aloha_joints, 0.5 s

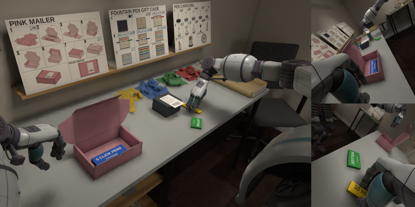R joints 90 58 -82 57 124 -78 -110, 724 -536 21, 8 1 -100, -12 99 0, 25, tips 22 34 153, 30 79 154, 6 79 154. L joints 59 54 -26 98 98 -76 -49, 691 304 180, 6 -16 -98, -29 94 -17, 24, tips 21 -36 153, 30 -80 154, 6 -81 154. Torso joints 477. Base. Camera 109 525 763, 55 -65 -52, -72 -69 10
[1.029, 0.941, -0.449, 1.709, 1.703, -1.325, -0.862, 0.20, 0.021, -0.036, 0.153, 0.030, -0.080, 0.154, 0.006, -0.081, 0.154, 1.569, 1.021, -1.432, 0.996, 2.170, -1.362, -1.916, 0.21, 0.022, 0.034, 0.153, 0.030, 0.079, 0.154, 0.006, 0.079, 0.154, 0.477, 0.000, 0.000, 0.000]

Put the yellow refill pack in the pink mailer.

[1.028, 0.942, -0.447, 1.711, 1.704, -1.324, -0.862, 0.20, 0.021, -0.036, 0.153, 0.030, -0.080, 0.154, 0.006, -0.081, 0.155, 1.593, 1.071, -1.412, 1.077, 2.153, -1.378, -1.862, 0.08, 0.023, 0.049, 0.149, 0.030, 0.069, 0.151, 0.006, 0.073, 0.152, 0.477, 0.000, 0.000, 0.000]
